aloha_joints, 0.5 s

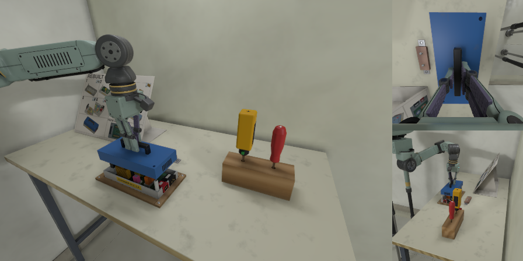R joints -72 103 73 126 69 96 32, 589 38 932, 0 0 -100, -100 -1 0, 13. Torso joints 619. Base. Camera 274 -333 1182, 80 42 -43, 46 -89 -3
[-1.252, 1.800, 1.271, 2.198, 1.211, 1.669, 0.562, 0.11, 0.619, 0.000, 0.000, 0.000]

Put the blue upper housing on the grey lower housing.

[-1.252, 1.790, 1.291, 2.204, 1.223, 1.662, 0.571, 0.00, 0.619, 0.000, 0.000, 0.000]
